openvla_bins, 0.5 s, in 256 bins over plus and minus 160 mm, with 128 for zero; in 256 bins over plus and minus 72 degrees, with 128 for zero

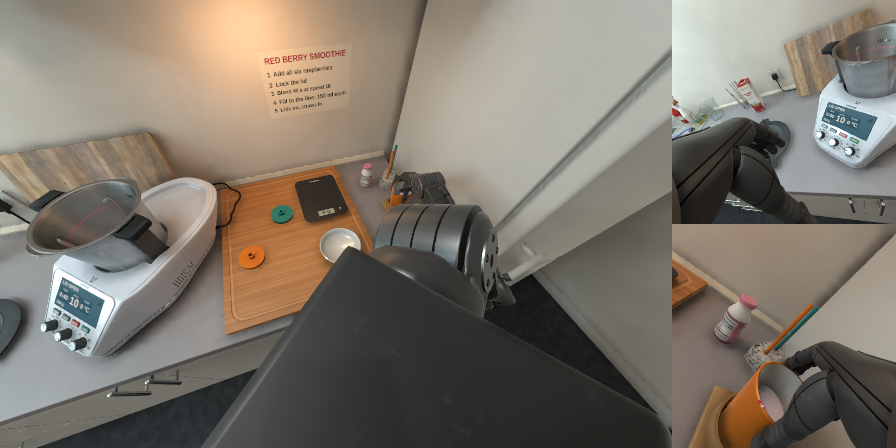R 245 -124 828, -3 41 91, 2 -91 41, 71, tips 13 -3 105, 20 82 106, 5 78 106, -8 36 47, -18 35 43. L -636 273 220, 19 45 87, 75 51 -42, 78, tips 12 6 105, 17 -85 105, 3 -85 105, -11 -85 102, -24 -85 87. Base. Head -57 54. Camera 691, 0 -59 -81

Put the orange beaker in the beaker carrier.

128 124 122 128 128 128 246 127 116 126 128 134 127 128 137 128 128 128 128 128 128 128 128 128 128 128 128 128 246 128 128 128 128 128 128 128 128 128 128 128 128 128 128 128 128 128 128 128 128
